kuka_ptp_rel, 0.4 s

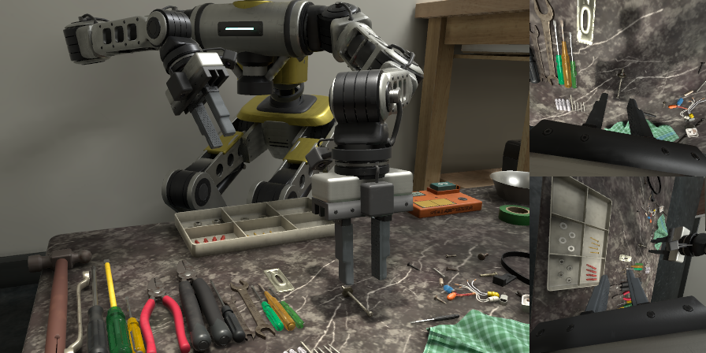R joints 83 6 -84 84 -101 57 95, 472 162 598, 19 59 -78, 23 75 62, 30. L joints 66 37 -50 43 53 -86 -137, 589 432 473, 10 10 -99, -69 72 0, 34. Torso joints 19. Camera 1112 553 739, -87 -42 -27, -44 90 0

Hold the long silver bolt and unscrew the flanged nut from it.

R: PTP_REL {A1 -6.29, A2 -1.35, A3 2.37, A4 -0.34, A5 -8.02, A6 -6.56, A7 41.00}
